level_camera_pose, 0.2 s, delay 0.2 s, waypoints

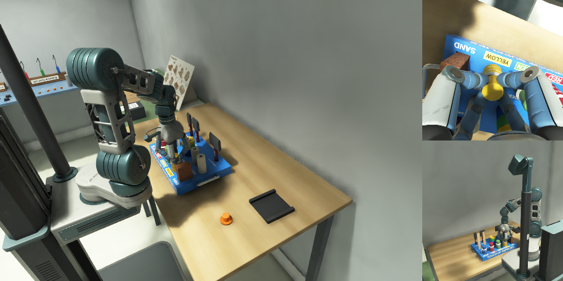R -191 569 805, 0 100 1, -5 -1 100, 24, tips 0 -22 155, 22 0 156, 0 21 156, -21 0 156. Base. Camera 676, -4 53 85, 100 8 0
R452642451500600501495499600024t500500500i500500500m500500500r500500500 B500500500

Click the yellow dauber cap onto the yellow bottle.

R452641451500600500495500600010t500532479i454500461m500454460r547500460
